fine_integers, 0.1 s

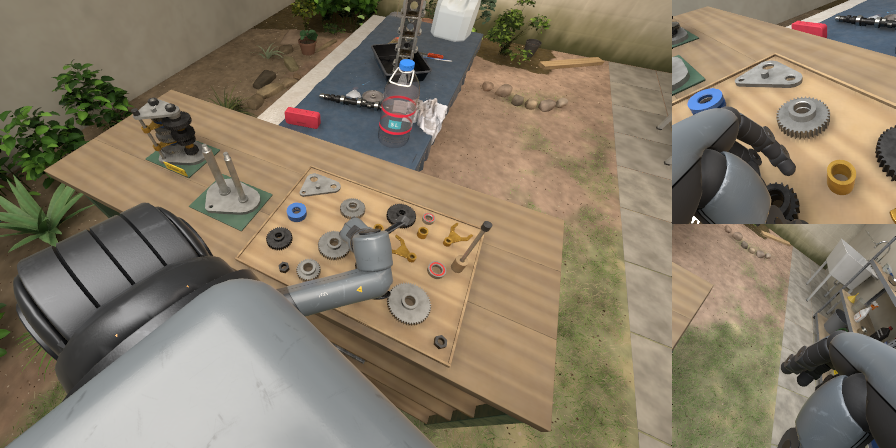R 487 -380 331, 0 0 -100, 100 0 0, 96, tips 17 -13 122, 29 106 123, 6 107 125, -18 107 121. L 481 286 54, 44 -10 -89, -10 -99 6, 25, tips 17 -18 123, 26 -74 125, 6 -44 75, -13 -40 67. Base. Head 43 54. Camera 104 50 720, 43 40 -81, 68 -73 0
48677,-37999,33124,-22201,-22225,7,9600,1683,-1273,12192,2906,10598,12349,560,10701,12461,-1797,10681,12108,48147,28580,5426,29750,-1195,6944,2471,1667,-1787,12327,2603,-7446,12518,560,-4371,7487,-1311,-4022,6654,0,0,0,7517,9409

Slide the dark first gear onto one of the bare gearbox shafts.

48644,-38041,33128,-22204,-22224,-1,9600,1682,-1267,12195,2905,10594,12350,560,10697,12462,-1797,10677,12109,46853,29585,6117,29920,-157,7018,3608,1669,-1018,12327,2699,-8210,12517,560,-4299,7469,-1301,-4020,6582,-4,0,0,7513,9409
